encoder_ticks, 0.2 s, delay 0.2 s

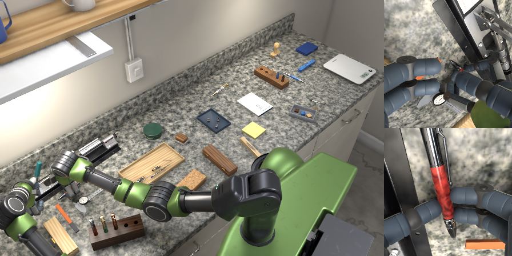R joints -16 57 49 -16 -69 -155, 802 -42 0, 0 0 -100, -99 14 0, 8, tips 0 -14 128, 12 10 130, -12 12 130. L joints -2 47 73 48 -71 139, 800 69 90, 26 -39 -88, 59 -66 46, 14, tips 0 16 129, 12 -15 131, -12 -15 131. Torso joints 508. Base. Camera -104 412 1206, 42 -58 -70, -81 -58 -1
1864,2699,2600,1863,1262,282,8,0,-14,128,12,10,130,-12,12,130,2028,2588,2880,2595,1241,3634,14,0,16,129,12,-15,131,-12,-15,131,508,0,0,2048

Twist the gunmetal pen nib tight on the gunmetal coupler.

1898,2664,2692,1974,1245,272,0,0,-11,127,12,8,129,-12,9,128,2027,2588,2882,2593,1241,3636,14,0,15,129,12,-15,131,-12,-15,131,508,0,0,2048
